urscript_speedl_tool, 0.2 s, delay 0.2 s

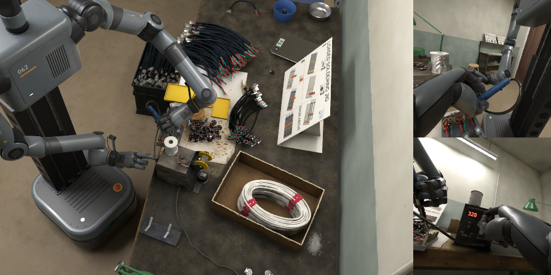R -157 1534 861, 90 44 1, 40 -81 -42, 0, tips 35 77 94, 30 110 120, 6 40 64, -13 37 60. L -125 1469 1020, -75 65 13, 36 23 91, 10, tips 16 -35 122, 25 -61 124, 6 -62 124, -14 -64 120. Base. Camera 2322, 4 84 54, 100 -4 0

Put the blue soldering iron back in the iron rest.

speedl(in_tool([0.000, 0.000, 0.000, 0.00, 0.00, 0.00]), a=5) # right
rq_move(255) # right
set_thumb([0.000, 0.000, 0.000]) # right
set_index([0.000, 0.000, 0.000]) # right
set_middle([0.000, 0.000, 0.000]) # right
set_ring([0.000, 0.000, 0.000]) # right
speedl(in_tool([0.060, -0.065, 0.035, 0.00, 0.00, 0.00]), a=5) # left
rq_move(255) # left
set_thumb([0.000, 0.000, 0.000]) # left
set_index([0.000, 0.000, 0.000]) # left
set_middle([0.000, 0.000, 0.000]) # left
set_ring([0.000, 0.000, 0.000]) # left
set_base([0.000, 0.000, 0.00])
